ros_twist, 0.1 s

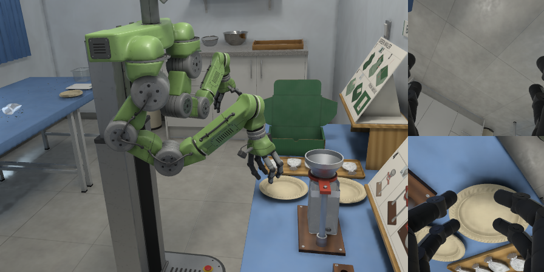R 428 -103 101, 23 6 -97, -75 64 -14, 39, tips 18 -28 147, 18 28 147, -18 28 146, -18 -28 147. L 192 613 134, 9 33 -94, -84 -49 -25, 126, tips 18 74 147, 18 -74 147, -18 -74 147, -18 74 147. Base. Camera 488 -1264 706, -21 91 -37, 98 21 -5

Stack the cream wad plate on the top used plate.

right_twist: {linear: {x: 0.013, y: 0.000, z: -0.006}, angular: {x: 0.00, y: 0.00, z: 0.00}}
right_gripper: {position: 0.039}
right_thumb: {thumb_x: 0.000, thumb_y: 0.000, thumb_z: 0.000}
right_index: {index_x: 0.000, index_y: 0.000, index_z: 0.000}
right_middle: {middle_x: 0.000, middle_y: 0.000, middle_z: 0.000}
right_ring: {ring_x: 0.000, ring_y: 0.000, ring_z: 0.000}
left_twist: {linear: {x: 0.013, y: 0.000, z: -0.003}, angular: {x: 0.00, y: 0.00, z: 0.00}}
left_gripper: {position: 0.126}
left_thumb: {thumb_x: 0.000, thumb_y: 0.000, thumb_z: 0.000}
left_index: {index_x: 0.000, index_y: 0.000, index_z: 0.000}
left_middle: {middle_x: 0.000, middle_y: 0.000, middle_z: 0.000}
left_ring: {ring_x: 0.000, ring_y: 0.000, ring_z: 0.000}
cmd_vel: {linear: {x: 0.133, y: 0.000}, angular: {z: -0.01}}
